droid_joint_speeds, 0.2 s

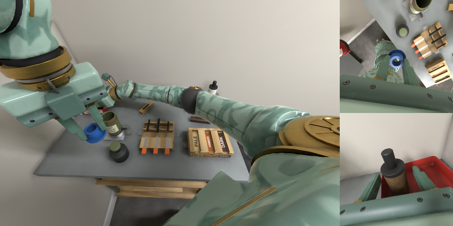R joints 75 17 -72 51 -60 26 -72, 743 -22 54, 58 75 -31, 79 -61 -1, 73. L joints 122 12 -84 104 152 -116 135, 381 -8 238, 0 0 -100, 5 -100 0, 29. Torso joints 266. Base. Head -37 47. Camera 160 -48 450, 55 -41 -73, -60 -80 0

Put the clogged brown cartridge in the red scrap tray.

[0.00, 0.01, 0.00, 0.01, 0.00, 0.00, 0.01, 0.34, 0.00, 0.00, 0.00, 0.00, 0.00, 0.00, 0.00, 1.00, 0.000, 0.000, 0.000, 0.00, 0.00, 0.00]
